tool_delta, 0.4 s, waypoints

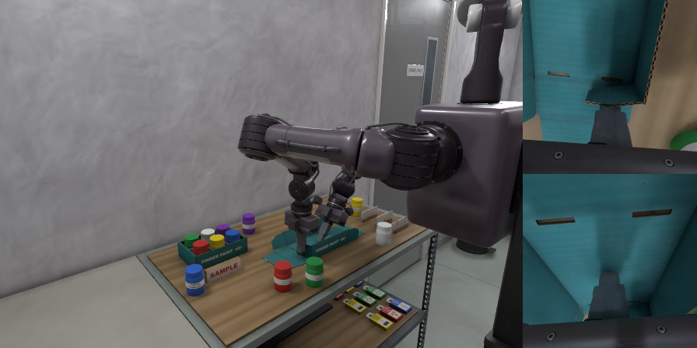R 203 526 1045, -46 82 -36, 62 0 -79, 0. L 119 505 938, 0 100 0, 63 0 -78, 0. Base. Camera 553, -1 26 97, 100 2 0

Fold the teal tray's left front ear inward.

R507502512499501501500 L552510501500500500500 B500500500
